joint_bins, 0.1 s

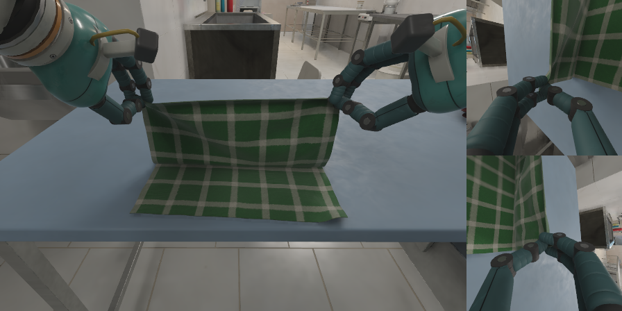R joints 42 66 -46 126 36 -46 64, 496 -149 951, 68 45 -58, 65 -1 76, 0, tips 0 -4 142, 12 1 142, -12 8 145. L joints 86 60 -93 126 26 -67 103, 510 136 946, 75 -10 -65, -66 0 -75, 0, tips 0 2 145, 12 -3 147, -12 0 145. Torso joints 488. Base. Head 0 34. Camera 197 0 1064, 82 0 -57, 0 -100 0

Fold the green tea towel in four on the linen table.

131 128 128 124 134 130 125 0 128 128 128 128 128 128 128 128 128 130 128 129 124 132 130 125 0 128 128 128 128 128 128 128 128 128 128 128 128 128 128 128
